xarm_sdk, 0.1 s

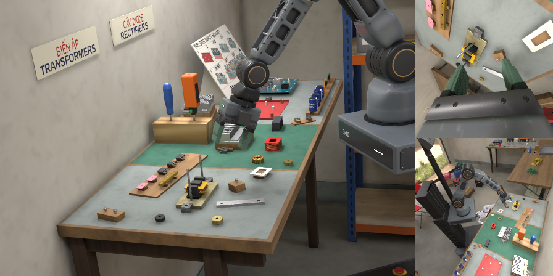R 544 -1 126, 41 0 -91, -91 -1 -41, 68. Base. Camera 948 1360 644, -23 -91 -33, -95 28 -10
arm.set_servo_cartesian([544.2, -1.4, 125.8, -155.5, -0.1, -89.7])
arm.set_gripper_position(610)
base.move(0.0, 0.0, 0.0)

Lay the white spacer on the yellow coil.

arm.set_servo_cartesian([500.8, -10.6, 113.3, -161.2, -5.9, -73.8])
